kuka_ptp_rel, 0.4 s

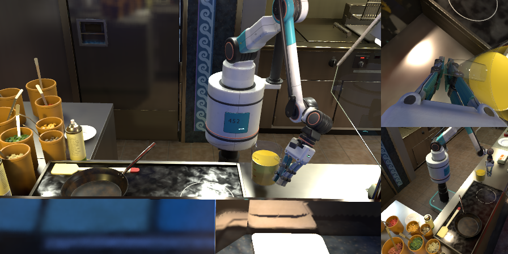R joints -22 51 153 -34 86 86, 658 103 31, 28 -49 -83, -88 -47 -2, 10. Torso joints 243. Camera 1717 -261 862, -87 2 -50, 0 100 3

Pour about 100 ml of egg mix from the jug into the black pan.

PTP_REL {A1 -0.25, A2 -2.67, A3 -2.61, A4 -0.18, A5 -0.16, A6 -1.43}
GRIP(0.3)
